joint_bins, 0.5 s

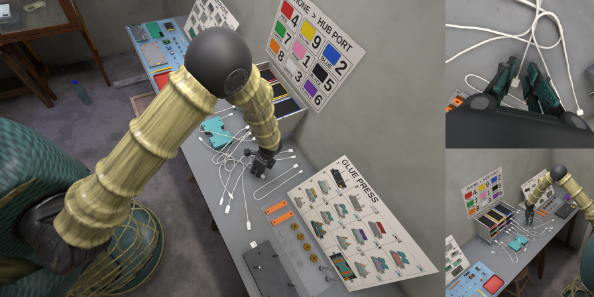R joints 135 11 -19 109 9 -25 60, 659 -469 29, 0 -4 -100, 100 3 0, 24. Torso joints 653. Base. Camera 191 -501 943, 44 21 -87, 59 -80 10

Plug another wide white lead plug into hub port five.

125 129 129 127 128 131 128 55 128 128 128 128
